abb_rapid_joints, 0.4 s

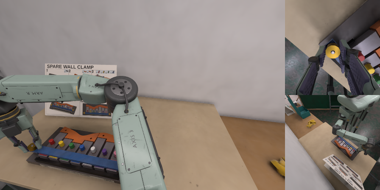R joints -27 112 -86 89 -68 94 61, 372 518 77, 0 1 -100, 83 -56 0, 28. Torso joints 581. Base. Camera 241 28 481, 80 27 -54, 32 -95 0
MoveAbsJ [-27.1,111.6,-86.2,88.6,-68.5,93.8,61.3], vmax, fine, tool0;
g_MoveTo 27.8;
Set_torso [580.6];
Set_base [0.0,0.0,0.0];

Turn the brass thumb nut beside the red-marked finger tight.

MoveAbsJ [-27.0,110.9,-85.5,88.9,-69.4,94.2,71.3], vmax, fine, tool0;
g_MoveTo 0.5;
Set_torso [581.7];
Set_base [-0.1,-0.1,0.0];
